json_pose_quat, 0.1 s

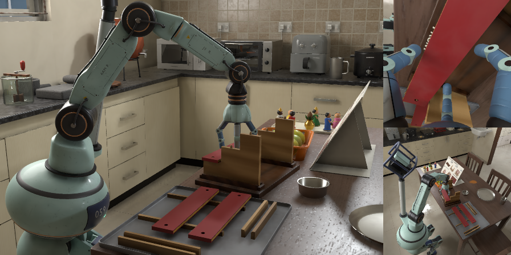R 452 178 843, 0 1 -100, 95 -30 0, 95, tips 0 -54 147, 49 28 147, -49 28 147. Base. Camera 748 -1240 1261, -29 93 -24, 95 30 -1
{"arm": {"position": [0.452, 0.178, 0.843], "rotation": [0.004, -0.805, -0.593, -0.003], "gripper": 0.095, "thumb": [0.000, -0.054, 0.147], "index": [0.049, 0.028, 0.147], "middle": [-0.049, 0.028, 0.147]}, "base": [0.000, 0.000, 0.000]}

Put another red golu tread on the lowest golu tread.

{"arm": {"position": [0.451, 0.173, 0.856], "gripper": 0.091, "thumb": [0.000, -0.053, 0.147], "index": [0.046, 0.026, 0.147], "middle": [-0.046, 0.026, 0.147]}}
